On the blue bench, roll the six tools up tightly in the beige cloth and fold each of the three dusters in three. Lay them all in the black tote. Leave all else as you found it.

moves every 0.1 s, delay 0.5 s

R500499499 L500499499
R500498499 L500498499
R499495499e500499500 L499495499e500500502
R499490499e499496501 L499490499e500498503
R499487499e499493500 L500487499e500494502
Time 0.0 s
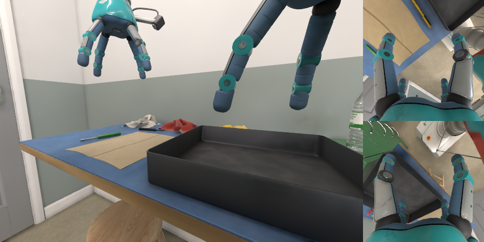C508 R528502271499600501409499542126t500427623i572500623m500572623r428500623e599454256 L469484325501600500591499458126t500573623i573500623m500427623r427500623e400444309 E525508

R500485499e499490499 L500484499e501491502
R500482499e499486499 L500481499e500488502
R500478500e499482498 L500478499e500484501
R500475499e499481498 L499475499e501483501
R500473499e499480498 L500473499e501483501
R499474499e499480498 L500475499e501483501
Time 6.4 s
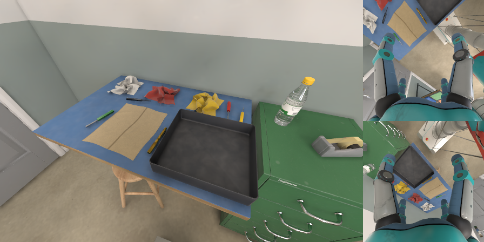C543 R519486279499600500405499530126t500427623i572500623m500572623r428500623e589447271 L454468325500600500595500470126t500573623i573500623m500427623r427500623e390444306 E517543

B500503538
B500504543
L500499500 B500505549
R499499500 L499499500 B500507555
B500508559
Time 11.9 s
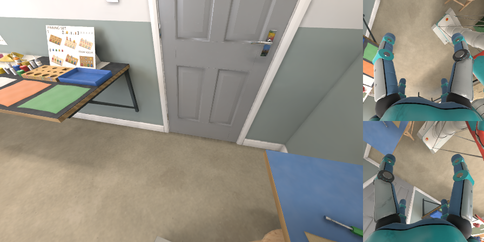C543 R518487281499600500404499529126t500427623i572500623m500572623r428500623e589448273 L452469325500600500596500471126t500573623i573500623m500427623r427500623e390445304 E517543

B495540444
L502499500 B494538432
B493536433
L501498499 B493532441
B494529439
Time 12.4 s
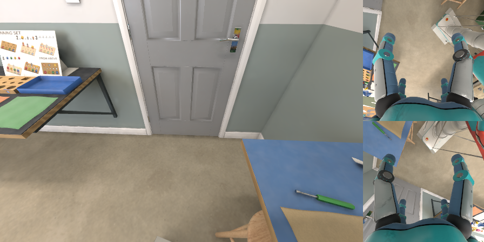C543 R517488281499600501406499533126t500427623i572500623m500572623r428500623e588448270 L453470328500600500595500468126t500573623i573500623m500427623r427500623e390445310 E517543

R498499500 B495526434
B496524425
R504499500 L504499500500501500500 B496523420
B497520422
B498516426
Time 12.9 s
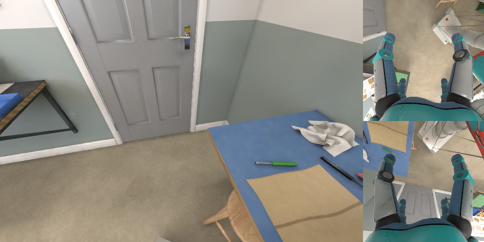C543 R523487277500600501407499536126t500427623i572500623m500572623r428500623e592448267 L461469327501600500593499464126t500573623i573500623m500427623r427500623e395444309 E517543

B498513424
B499511421
B499509425
B500507429
B501504436
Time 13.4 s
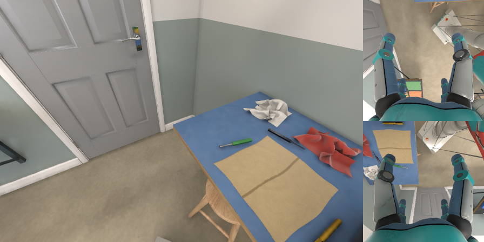C543 R522487277499600501406499534126t500427623i572500623m500572623r428500623e592448266 L458469325501600500594499465126t500573623i573500623m500427623r427500623e395445309 E517543

B502501440
B502500443
B502498448
B502496457
B502495465
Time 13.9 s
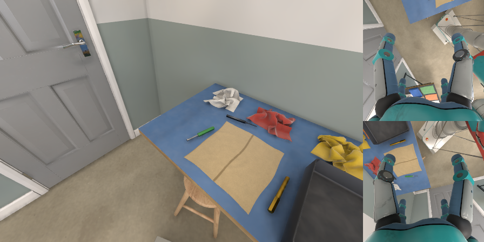C544 R522490280499600501406499533126t500427623i572500623m500572623r428500623e592451270 L458472328501600500594499467126t500573623i573500623m500427623r427500623e394448311 E517543

B502493472
B501492479
B500491488
L497498497500499500500 B500491494
R498498497
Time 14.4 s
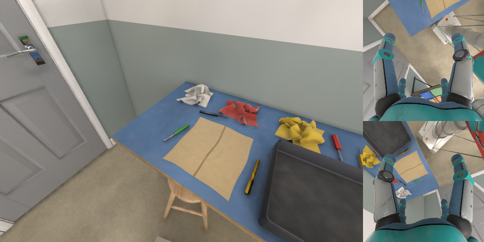C544 R522486280499600500405499531126t500427623i572500623m500572623r428500623e592447271 L457468326501600500595499468126t500573623i573500623m500427623r427500623e393444308 E517543

hold
hold
hold
hold
hold
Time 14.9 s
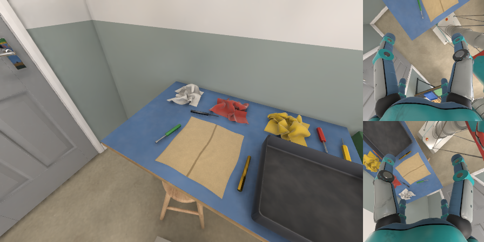C543 R518487281499600500404499529126t500427623i572500623m500572623r428500623e588448274 L451469325500600500596499472126t500573623i573500623m500427623r427500623e389445305 E517543

B501500500
B508500500
B521500500
B534500503
B542501509
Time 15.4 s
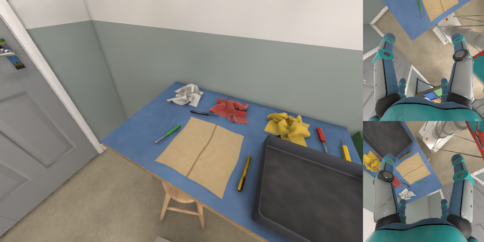C543 R518487282499600500404499529126t500427623i572500623m500572623r428500623e588448274 L451469326500600500596499472126t500573623i573500623m500427623r427500623e389445305 E517543

B543501509
B536502509
B523502508
hold
hold
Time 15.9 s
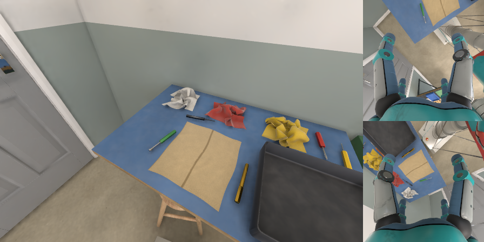C543 R524488285499600501404499529126t500427623i572500623m500572623r428500623e594449278 L458470330500600500596500471126t500573623i573500623m500427623r427500623e394446310 E517543

hold
hold
hold
hold
hold
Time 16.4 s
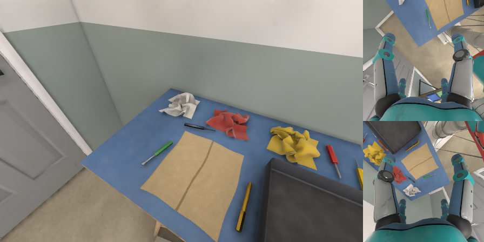C542 R515483280499600500404499528126t500427623i572500623m500572623r428500623e586444274 L449465324500600500596500472126t500573623i573500623m500427623r427500623e386441304 E517543

B500500500 E498501
E483506
E456515
E427524
E412529
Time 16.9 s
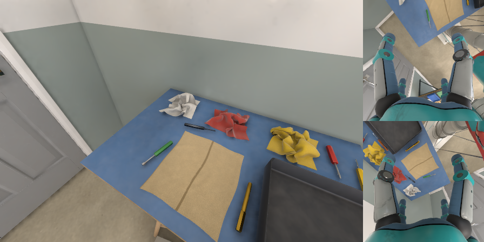C542 R516484281499600500404499528126t500427623i572500623m500572623r428500623e586444274 L449466325500600500596499472126t500573623i573500623m500427623r427500623e386441304 E517543

E418527
E444519
hold
hold
hold
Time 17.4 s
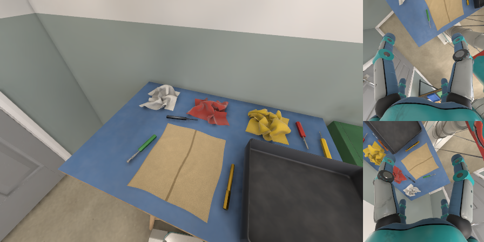C546 R512487284499600500401499515126t500427623i572500623m500572623r428500623e583447286 L440469318500600500599499486126t500573623i573500623m500427623r427500623e381444289 E503548

hold
hold
hold
hold
R500502499 L500501499
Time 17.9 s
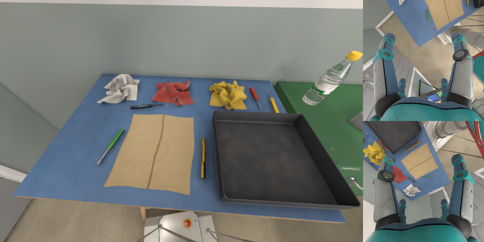C552 R500486284499600500401499484126t500427623i572500623m500572623r428500623e566447308 L421468295501600500599500517126t500573623i573500623m500427623r427500623e373443249 E491552

R500507499e499511501 L500506499e500513503
R500512499e499518501 L500513499e501522504
R500517499e499522500 L500518499e501525504
R500521499e499524501 L501521499e500526503
R500523499e500525501 L501523499e499525502
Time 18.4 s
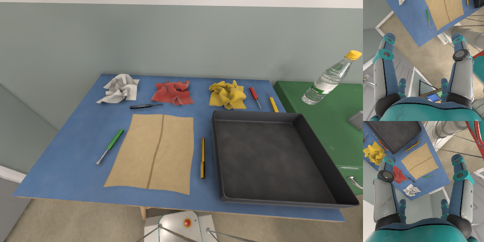C552 R500486285499600500401499484126t500427623i572500623m500572623r428500623e566447309 L420468295501600500599500517126t500573623i573500623m500427623r427500623e373444249 E491552

R500521499e500523501 L500520499e500523501
R500519499e500522500 L500518499e500523502
R500518499e500521500 L500518499e500523502
R501519499e500522500 L500519499e500522501
R501519499e500523501 L500520499e500522501
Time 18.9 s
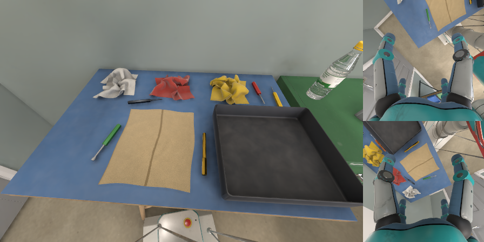C552 R495489285499600500401499485126t500427623i572500623m500572623r428500623e561451308 L416471296500600500599500516126t500573623i573500623m500427623r427500623e368449252 E491552

R500517499e499521501 L501518499e500520500
R500518499e499520500 L501518499e500519500
R500519499e500521500 L500518499e500521500
R500520499e500523501 L500519499e500522501
R500519499e499522501 L500519499e500521500
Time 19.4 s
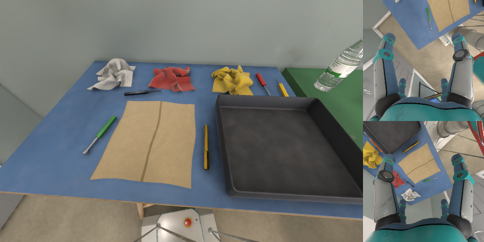C552 R496490285499600500401499486126t500427623i572500623m500572623r428500623e562452308 L417472297500600500599500515126t500573623i573500623m500427623r427500623e369450254 E491552

R500519499e499523501 L500520499e500521500
R500520499e499524501 L500521499e500522500
R500521499e500524501 L500520499e500522501
R501517499e499521501 L500516499e500521501
R501511499e499517501 L501511499e501516502
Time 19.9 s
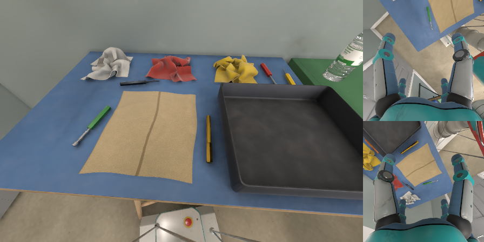C552 R495486285499600500401499484126t500427623i572500623m500572623r428500623e561449309 L416468295500600500599500516126t500573623i573500623m500427623r427500623e368446252 E491552

R500506499e499510500 L501506499e501509501
hold
hold
hold
hold
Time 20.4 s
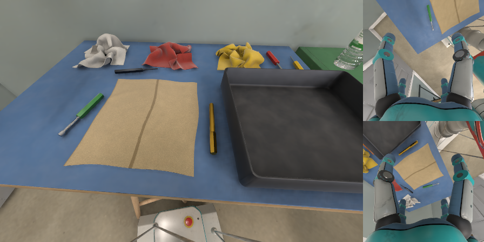C552 R491487287499600500401499486126t500427623i572500623m500572623r428500623e556451312 L412469300501600500599500515126t500573623i573500623m500427623r427500623e363448257 E491552

L500499499
L501503499t500492500i492500500m500508500r508500500
L504512501500498500500t500488500i488500500m500512500r512500500e498499497
L507524503500497500500t500489500i489500500m500511500r511500500e498497496
L510535505500496500500t500491499i489500499m500510499r511500499e498496496
L513542506500495500500t500494500i489500500m500511500r511500500e500499500
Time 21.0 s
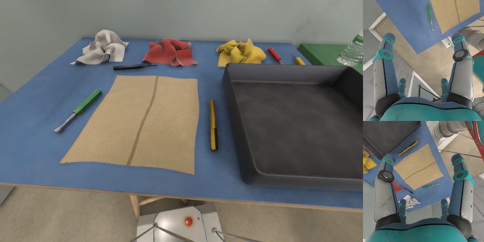C552 R494486290499600500401499486126t500427623i572500623m500572623r428500623e559451314 L415468301500600500599500515126t500573623i573500623m500427623r427500623e367448259 E491552

L513544506501495500500t500495500i489500500m500511500r511500500
L513544506501495500500t500495500i488500500m500512500r512500500
L513544507500494500500t500494500i488500500m500512500r512500500
L513543507500494500500t500492500i488500500m500512500r512500500
L513543506500495499500t500491500i488500500m500512500r512500500
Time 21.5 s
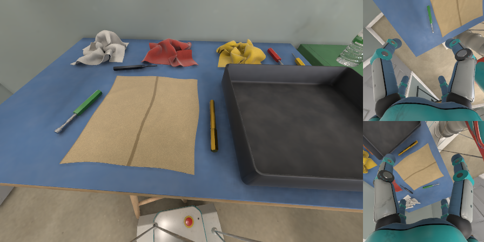C552 R494487289499600500401499486126t500427623i572500623m500572623r428500623e559451314 L419481304500600499598500520102t500558623i558500623m500442623r442500623e366447258 E491552

L513543506500495499500t500491500i489500500m500511500r511500500
L513543507501495500500t500492500i495500500m500505500r505500500
L514543507501495500500t500488500i496500500m500504500r504500500
L513543507500494500500t500497500i494500499m500506499r506500499
L512541506500494500500t500486496i477500492m500523492r523500492
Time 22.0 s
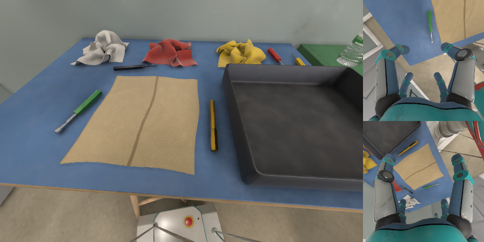C552 R494486285499600500401499483126t500427623i572500623m500572623r428500623e559451311 L426506302500600500594500533076t500549623i541500623m500459623r459500623e370459258 E491552

L511538505501495500500t500495500i499500500m500501500r501500500
L510532504501497500500t500487497i488500496m500512496r512500496
L508523503500498500500t500502501i511500503m500489503r489500503e509512506
L505514502500498500500t500503501e506506504
L502505501
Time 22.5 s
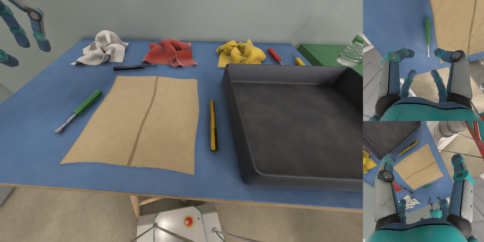C552 R494486285499600500401499483126t500427623i572500623m500572623r428500623e559451311 L433531306500600499590500543053t500537623i530500623m500469623r470500623e376473264 E491552

hold
hold
hold
hold
hold
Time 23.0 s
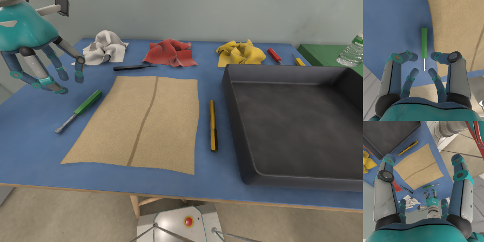C552 R494486285499600500401499483126t500427623i572500623m500572623r428500623e559451311 L437545309500600500588500548046t500531623i528500622m500471622r472500622e380479267 E491552

L500497499
hold
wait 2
L501504499
L501510499
L501515499
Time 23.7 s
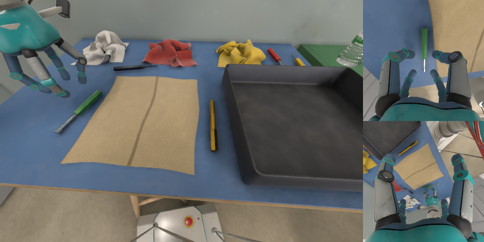C552 R494487285499600500401499483126t500427623i572500623m500572623r428500623e559451311 L437545309500600500588500548049t500532623i531500623m500469623r469500623e379479267 E491552

L502517499
L502514499
L501510499
hold
L500500499
hold
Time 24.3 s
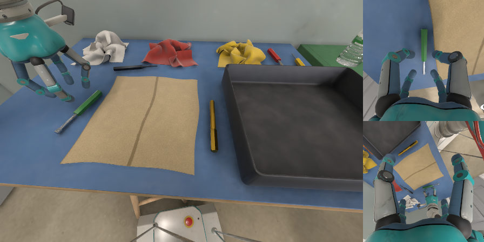C552 R494487285499600500401499483126t500427623i572500623m500572623r428500623e559451311 L437551309500600500588500548049t500532623i531500623m500469623r469500623e381482267 E491552

L500499499
Lt500496500i496500500m500504500r504500500
L500501499t500492498i488500497m500512497r512500497
L501503499t500498500i498500500m500502500r502500500
L501506500t500491497i487500496m500513496r513500496
L500508500t500501501i503500501m500497501r497500501
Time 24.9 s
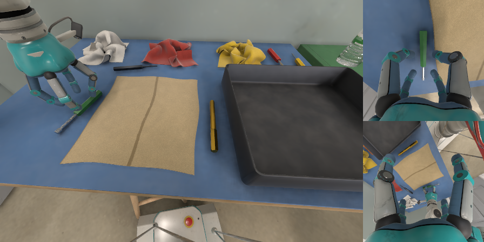C552 R494487285499600500401499483126t500427623i572500623m500572623r428500623e559451311 L437554309500600500588500548049t500532623i531500623m500469623r469500623e381484267 E491552

L500509499t500502501
L501509499m500494502
L501508499
L500507499i502500501r498500501
L500505500
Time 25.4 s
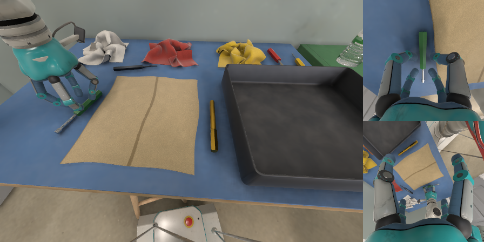C552 R494487285499600500401499483126t500427623i572500623m500572623r428500623e559451311 L438557309500600500588500548031t500523621i521500621m500479621r479500621e382486267 E491552

L500504500
Lm500499501
R500499500
hold
hold
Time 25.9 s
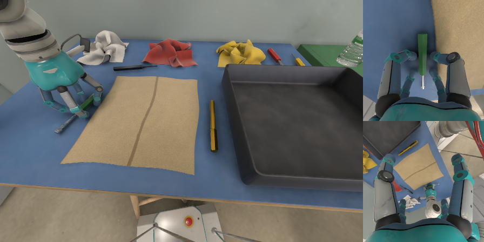C552 R494486285499600500401499483126t500427623i572500623m500572623r428500623e559451311 L438561309500600500588500548041t500527623i527500623m500473623r473500623e383488267 E491552

Lt500496501i497500501m500504501r504500501
L500503500
L499502500t500495500i496500500
L499501499t500494500i495500500m500506500r506500500
L499501499t500494500i495500500m500506500r506500500
L499500499t500494500i495500500m500506500r506500500
Lt500494500i495500500m500506500r506500500
Lt500499500i499500500m500506500r506500500
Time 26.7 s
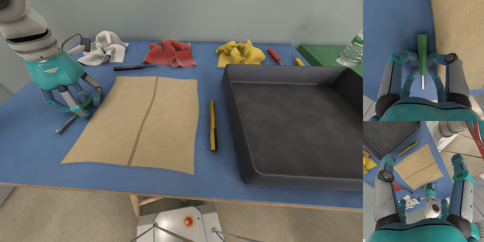C552 R494487289499600500401499486126t500427623i572500623m500572623r428500623e559451314 L438562315500600500589500546036t500524624i525500623m500474623r475500624e382488274 E491552

Lt500497499i498500499m500503499r502500499
Lt500491496i488500495m500511495r511500495
Lt500485492i479500489m500520489r519500489
Lt500481489i474500485m500525485r524500485
Li476500486m500524486r523500486
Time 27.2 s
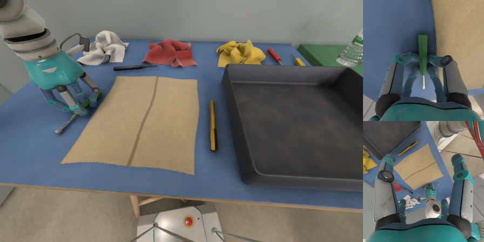C552 R494487289499600500401499486126t500427623i572500623m500572623r428500623e559451314 L438561315500600500589500546025t500518624i521500624m500480624r482500624e382488274 E491552

Lt500483491m500523487
Lt500484491
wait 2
L500496500
L500492500
L500489499i480500489m501519489r518500490
L500485499i479500488m501520488r519500489
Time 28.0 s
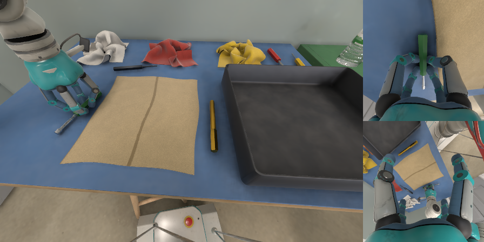C552 R494487289499600500401499486126t500427623i572500623m500572623r428500623e559451314 L438562315500600500589500546020t500516623i518500622m500482622r484500622e382488274 E491552

L500484499
L500485499
L500488500
L500492500
L500495499
hold
